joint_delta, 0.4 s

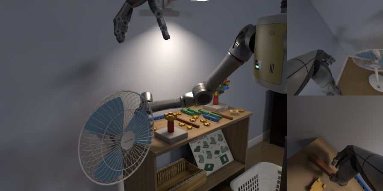R joints 28 20 -1 52 -18 -68 57, 657 -536 49, -17 -12 -98, 59 -81 0, 26, tips 15 30 134, 26 72 135, 6 71 136, -11 44 71. L joints -49 136 71 116 92 -63 63, 599 269 630, 0 0 -100, -100 0 0, 104, tips 9 10 133, 25 -112 135, 6 -113 135, -11 -113 131. Torso joints 887. Base. Camera 585 893 629, 3 -97 -26, -100 -2 -5

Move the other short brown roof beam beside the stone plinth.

R500501498485502521505504t500498500i500502500m500502500r500500500 L500500500499500500500500 B500500500
